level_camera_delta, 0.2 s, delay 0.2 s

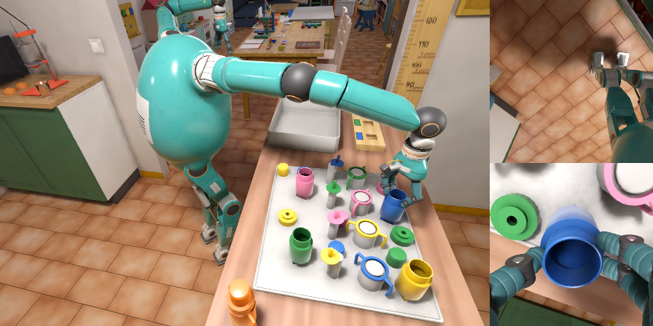R 393 552 531, 0 100 0, -27 0 96, 39, tips 0 -29 146, 12 27 147, -12 28 147. L -139 377 1512, 0 100 0, 52 -1 -86, 126, tips 0 75 145, 12 -74 147, -12 -74 147. Base. Camera 1475, -4 61 79, 100 6 0

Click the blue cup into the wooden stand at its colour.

R500487504500500500482t500539480i500470488m500469487 L500500500 B500500500
